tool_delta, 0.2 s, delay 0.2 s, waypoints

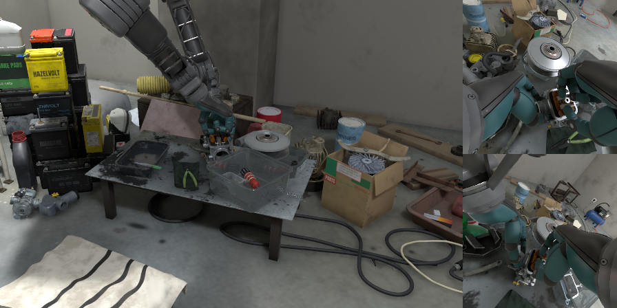R -30 543 1155, -1 100 1, 99 1 14, 4, tips 18 33 106, 18 61 107, 7 44 74, -10 40 66. L -31 579 1191, -25 66 -71, -88 -46 -11, 17, tips 15 -24 124, 15 -67 125, 7 -45 63, -10 -43 56. Base. Camera 639, 1 46 89, 100 -2 0

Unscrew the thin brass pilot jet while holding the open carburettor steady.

R501500500499499556499t501501501i500500500m500500500r500500500 L499499498500500500486t501491498i501507498m500500500r500500501 B500500500
